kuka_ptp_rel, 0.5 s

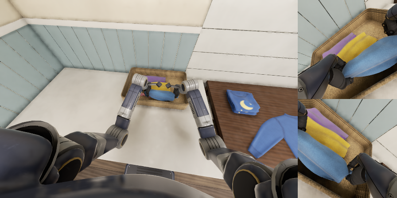R joints 16 33 -36 83 11 -79 21, 567 -120 68, -10 5 -99, 99 3 -10, 9, tips 8 43 122, 21 50 125, 4 84 125, -12 62 121, -28 88 110. L joints -12 30 -3 81 -2 -80 15, 565 78 70, -11 -7 -99, -99 3 10, 7, tips 16 -27 125, 25 -58 128, 5 -42 122, -12 -47 121, -27 -49 109. Torso joints 612. Base. Head 8 55. Camera 106 10 662, 57 8 -82, 14 -99 0

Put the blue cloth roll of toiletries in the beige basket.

R: PTP_REL {A1 0.34, A2 -1.60, A3 -0.25, A4 -0.29, A5 -0.75, A6 1.67, A7 -0.25}
R: GRIP(0.1)
L: PTP_REL {A1 -0.05, A2 -1.51, A3 -0.05, A4 -0.20, A5 -0.11, A6 1.71, A7 0.18}
L: GRIP(0.0)
